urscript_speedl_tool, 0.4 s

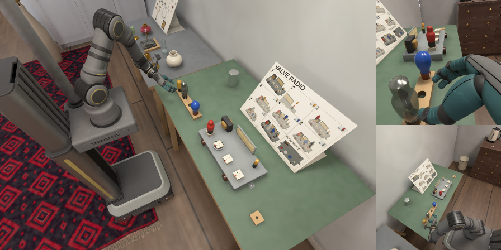R -116 715 794, 75 64 12, 17 -1 -99, 43, tips 13 12 104, 20 67 105, 5 67 105. Base. Camera 835, -4 81 59, 100 5 0

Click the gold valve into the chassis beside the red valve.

speedl(in_tool([-0.027, -0.117, 0.024, 0.12, 0.02, -0.11]), a=5)
rq_move(119)
set_thumb([0.000, 0.000, 0.000])
set_index([0.000, 0.000, 0.000])
set_middle([0.000, 0.000, 0.000])
set_base([0.000, 0.000, 0.000])
